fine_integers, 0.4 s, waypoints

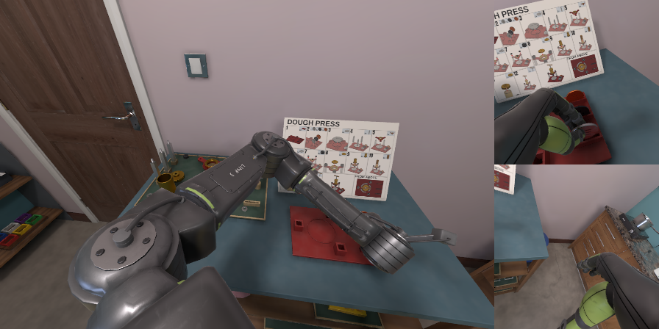R 423 -296 251, 0 0 -100, 100 0 0, 96, tips 15 -12 123, 21 106 124, 4 106 125, -13 107 122, -28 104 102. L 542 58 77, 38 -26 -89, -68 -73 -8, 0, tips 14 -38 123, 22 -51 125, 4 -52 124, -11 -43 56, -22 -42 51. Base. Head 51 38. Camera 77 65 574, 50 61 -62, 77 -63 0
42276,-29598,25086,-22201,-22193,0,9600,1495,-1202,12307,2111,10563,12424,395,10632,12533,-1254,10667,12163,-2815,10435,10223,54210,5810,7676,27465,-11102,6987,0,1361,-3825,12331,2177,-5099,12509,439,-5221,12434,-1057,-4297,5559,-2220,-4185,5105,0,0,0,8864,6647

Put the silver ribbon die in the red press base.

42275,-29597,25087,-22209,-22202,1,9600,1492,-1200,12307,2112,10562,12425,393,10631,12533,-1256,10666,12164,-2816,10434,10224,54374,6029,6837,27449,-10764,7001,0,1715,-6073,11359,1970,-3723,11853,486,-4230,11909,-987,-4235,5606,-2157,-4141,5113,-20,14,0,8860,6647
